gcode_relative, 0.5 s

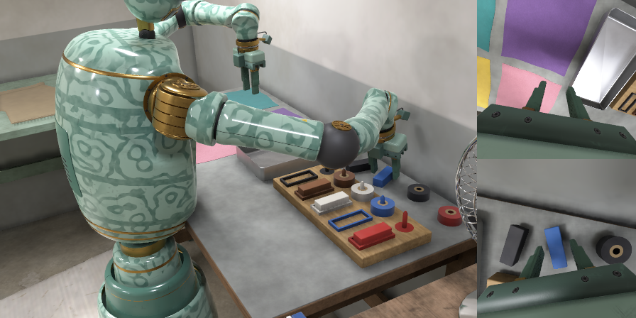R 627 -222 31, 23 10 -97, 42 -91 1, 51. L 440 196 183, 0 0 -100, 13 -99 0, 41. Base. Camera -157 -1151 689, 33 83 -45, 91 -40 -8

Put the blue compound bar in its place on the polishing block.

T1 G91 G1 X1.8 Y1.0 Z-10.1
